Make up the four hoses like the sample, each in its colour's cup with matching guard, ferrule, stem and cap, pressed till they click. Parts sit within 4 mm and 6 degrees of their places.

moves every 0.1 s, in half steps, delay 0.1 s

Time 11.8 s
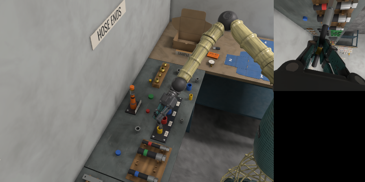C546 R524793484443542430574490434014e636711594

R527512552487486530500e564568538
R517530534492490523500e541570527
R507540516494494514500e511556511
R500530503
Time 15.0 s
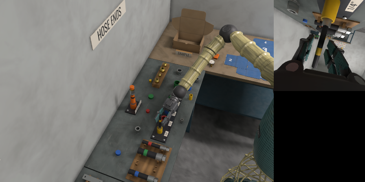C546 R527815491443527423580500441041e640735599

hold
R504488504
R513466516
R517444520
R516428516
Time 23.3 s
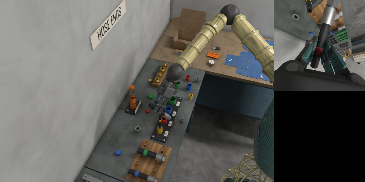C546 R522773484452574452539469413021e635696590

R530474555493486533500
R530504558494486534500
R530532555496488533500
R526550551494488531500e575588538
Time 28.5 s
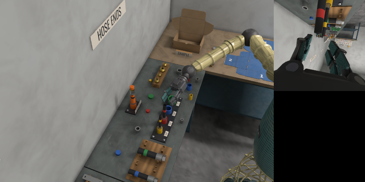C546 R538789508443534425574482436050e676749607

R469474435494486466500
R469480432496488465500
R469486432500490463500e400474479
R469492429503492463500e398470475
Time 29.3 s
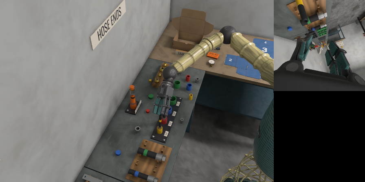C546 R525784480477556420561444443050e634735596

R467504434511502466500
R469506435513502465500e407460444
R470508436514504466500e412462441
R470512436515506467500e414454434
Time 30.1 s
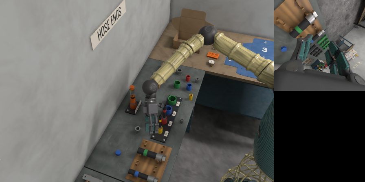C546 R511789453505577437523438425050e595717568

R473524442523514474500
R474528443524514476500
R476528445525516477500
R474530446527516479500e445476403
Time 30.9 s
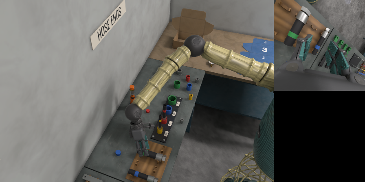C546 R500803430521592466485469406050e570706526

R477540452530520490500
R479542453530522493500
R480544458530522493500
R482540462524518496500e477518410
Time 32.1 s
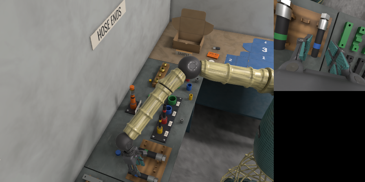C546 R492819415524597491463500407050e560711491

R500550503
R500556503
R501554501e494540500
R500546500e496534499
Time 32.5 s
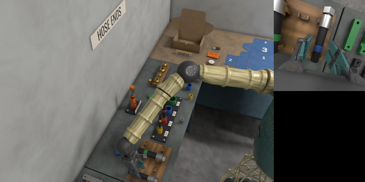C546 R492830416524597491463500407050e559718490

R501538501
R500526500
R500516500
R500508500
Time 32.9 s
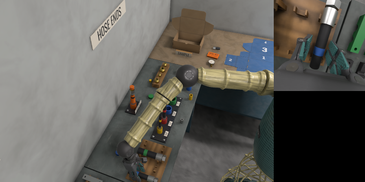C546 R492837416524597491463500407050e558722489

R500502500
hold
R501498499500500500460
R500498500500500500460
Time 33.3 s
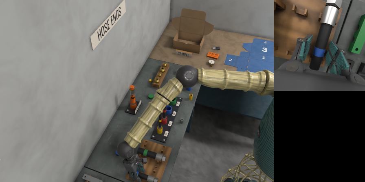C546 R492837416524597491463500407048e558723489

R500500500500500500460
R500500500500500500470
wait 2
R501486501
R501460501
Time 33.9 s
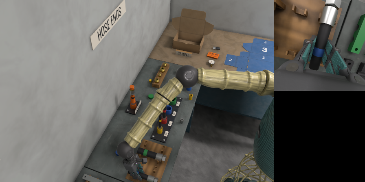C546 R492837416524597491463500407028e558722489

R501432507497496506500e509450525
R507416516496486516500e517426545
R514414531494478523500e527410564
R520418545493476527500e534406573
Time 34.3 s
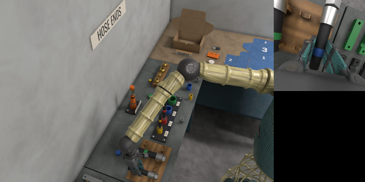C546 R493823418516598490469496405028e562706498

R523422554493476527500e543412585
R524424558492476525500
R524422558492476525500
R526420559490478527500
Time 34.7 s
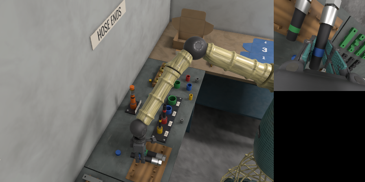C546 R498806430497599486489486402028e573687516

R527418561490478527500e567442597
R528420565490478527500e572454603
R530422569490478527500e578462606
R531424573489480525500
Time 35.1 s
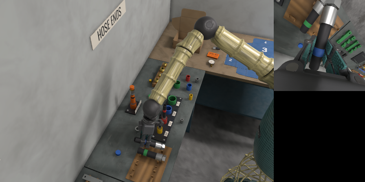C546 R504789444479595477510479403028e589675538

R534428576489480525500
R537434582489480525500e599500616
R537442588487482527500e605518621
R538452592487484527500e609534620
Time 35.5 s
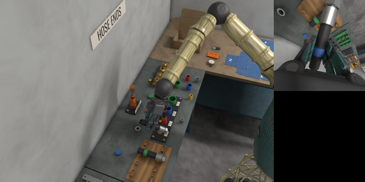C546 R512774461464587465530475408028e611674563

R541460595489484525500
R545466596489484525500e619536599
R544474597489484525500e620526580
R544482597492486525500e619536573
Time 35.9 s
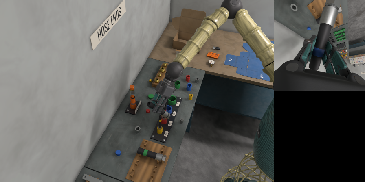C546 R521766482453574453546475415028e637681584

R544490597492486525500e618566575
R543496596490486524500e618584572
R543506596490488524500e616602565
R543514596490488524500e616612556
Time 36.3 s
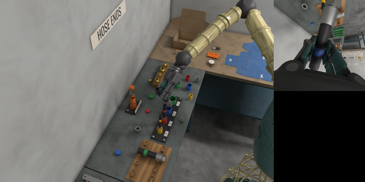C546 R531764503445561442559479422028e663698600

R544526595490486527500e609616544
R540540588490486527500e596606531
R534556573492486525500e572588518
R524568555493486524500e544566510
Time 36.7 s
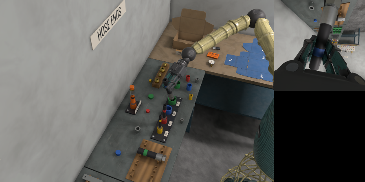C546 R540772523441545433570486430028e684721607

R517576537494488523500e523550506
R510582521494488523500e497538503
R506584506497488523500e475532500
R500578500497490517500e466518500
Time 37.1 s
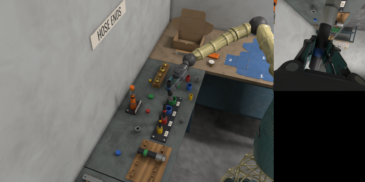C546 R543789531442531425578495437028e684731608

R500564497499494510500e467514499
R501540499500496506500e483508500
hold
hold
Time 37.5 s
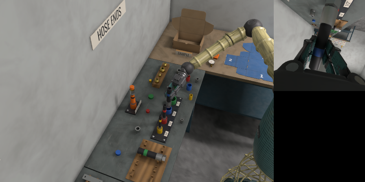C546 R543801531443526422581500441028e680733607

hold
hold
R500498497
hold
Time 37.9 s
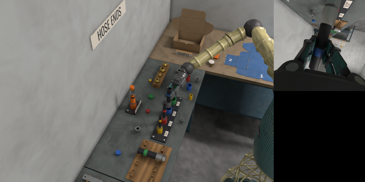C546 R543801531443526422581500441028e680733607

R500498494
hold
hold
hold
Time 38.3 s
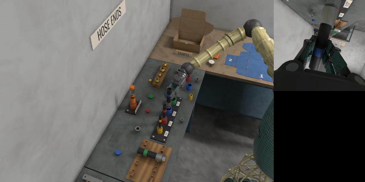C546 R543801530443526422581500441028e680733607

R500508500
R500516500
R501520499
R501522499
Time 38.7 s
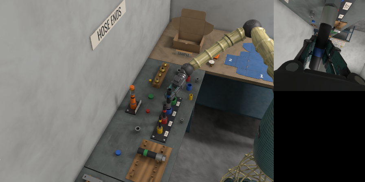C546 R543804530443526422581500441028e678734607

R501524499
R500528500
R500534497500500500500
R500534497
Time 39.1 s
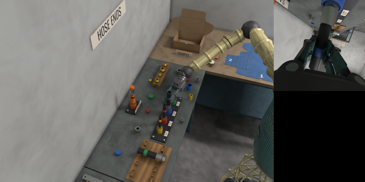C546 R543810530443526422581500441028e676736607

R501528499
R501520499
R500508497
R500502497
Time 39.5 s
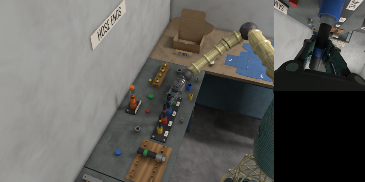C546 R543815530443526422581500441028e674738607

hold
hold
R501500499500500500527
hold
hold
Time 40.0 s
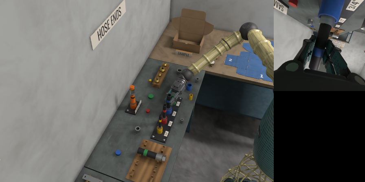C546 R544815530443526422581501441049e675738607

R499500499
R503488506
R514468517
R523446528
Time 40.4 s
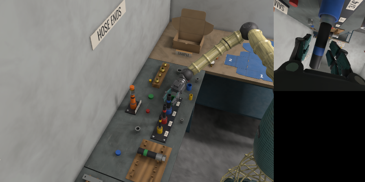C546 R545812532443526422581500441055e678737607

R526430534
R518424524500498492504
R507426504499492479500
R494430486497488469500e487462499
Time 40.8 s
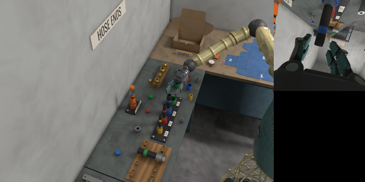C546 R549797537446530421582494443059e687731608

R486436469497488466500e462454496
R480444458499490465500e445444493
R477454449500490463500
R473464442501492462500
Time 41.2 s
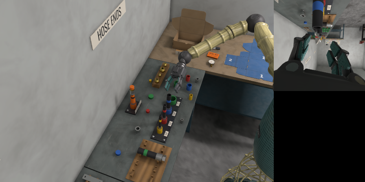C546 R545785530462541417581472449059e676720606

R472474438504494462500
R472482435506496463500
R472488435507498465500
R472490435510500465500
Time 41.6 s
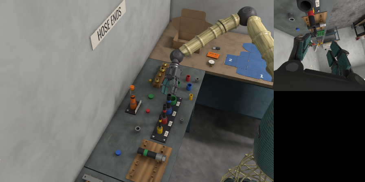C546 R539780516477552418572452450059e657703600

R470494434513502465500
R470498434513504465500
R470500434514504466500
R470504436515506467500
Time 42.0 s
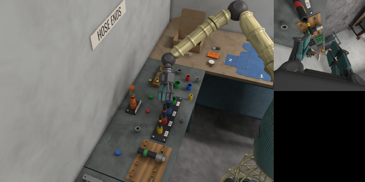C546 R533780502491564424556440443059e636687586

R470506436515508467500
R472512438517508469500
R472516438520510469500
R473518439520512472500
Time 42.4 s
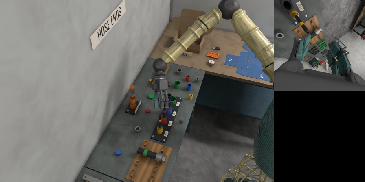C546 R525783488505575434533437430059e617674567

R473520439521512473500
R473522442523514474500
R474528443524516476500
R474530443525516477500
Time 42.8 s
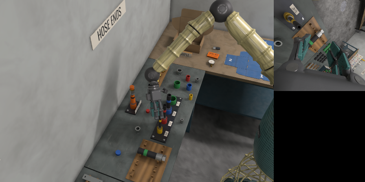C546 R520788477512582445516443419059e600666544

R476532448525516480500
R477536449525518480500
R476538451527520482500
R477542452528520483500
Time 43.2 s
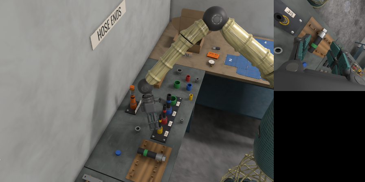C546 R515795466519589459496459409059e587664519

R479542453528520486500
R480544455528522489500
R482544459528522491500e467518397
R482548459527522493500e470524402
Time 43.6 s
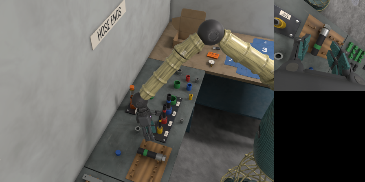C546 R510805456523594475478481405059e579667494

R482550462528522494500e474528398
R483548463525520497500
R486540469518514499500
R490528479510508499500
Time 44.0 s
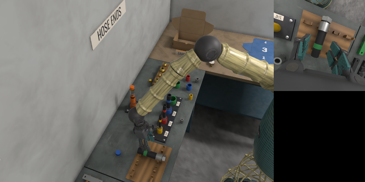C546 R506815448524596489464498407059e573673474

hold
R499500499
hold
hold
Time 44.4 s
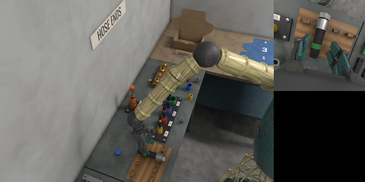C546 R505816447524597490462500407059e573675472

hold
hold
R500500503
R500500503
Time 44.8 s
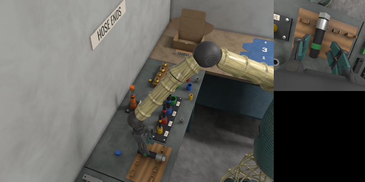C546 R505816447524597490462500407059e573675472

hold
hold
R501520501
R501538504
R500552506e482536507
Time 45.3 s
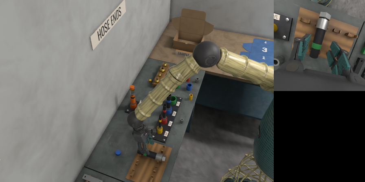C546 R505819448524597490462500407059e571678473

R499556504e479542524
R500554503e480542526
R500546503e486534511
R501536499e489526500
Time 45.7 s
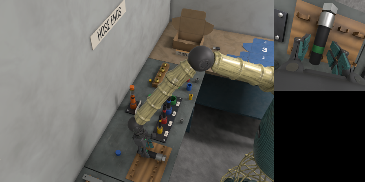C546 R505831449524596490462500407059e567686476

R501526499e492520497
R500516500e496512499
R500508500e497506500
hold
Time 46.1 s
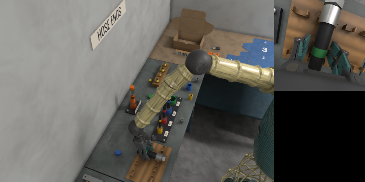C546 R505836449524597490462500407059e566689476

hold
R501500499500500500460
R500500500500500500460
R500500500500500500460
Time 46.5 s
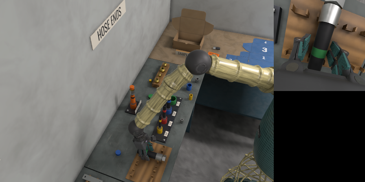C546 R505836449524597490462500407053e566689476

R500500500500500500460
R501500501500500500490
R501500501500500500490
R501496501501500499490
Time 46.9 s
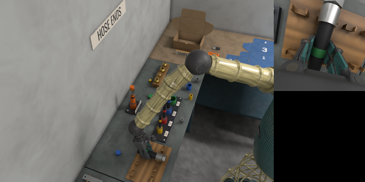C546 R505836448524597490462499407037e566689476

R501474501
R503446503500500503500
R506420511497496511500
R511406523496490518500
